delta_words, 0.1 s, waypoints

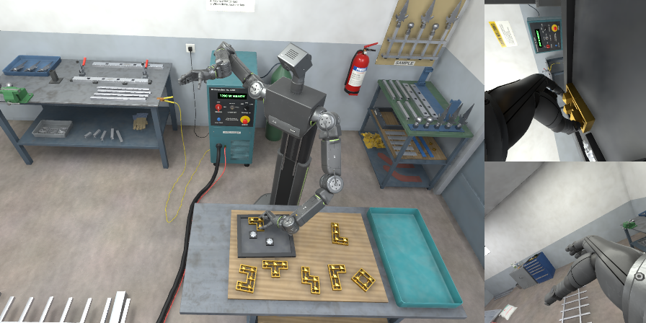R -217 775 1255, -38 24 -90, -92 -13 36, 81, tips 13 -10 103, 18 89 104, 3 90 105, -11 90 102, -24 88 86. L 151 1404 924, -78 62 -3, 4 0 -100, 36, tips 12 -6 105, 12 -71 105, 5 -38 52, -9 -35 47, -18 -36 43. Base. Camera 1446, 3 71 70, 100 -4 0

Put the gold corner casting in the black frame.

R right 1 tipaway 0 L right 1 tipright 1 open 6t500504500i500496500m500500500r501501501l500500500 B500500500
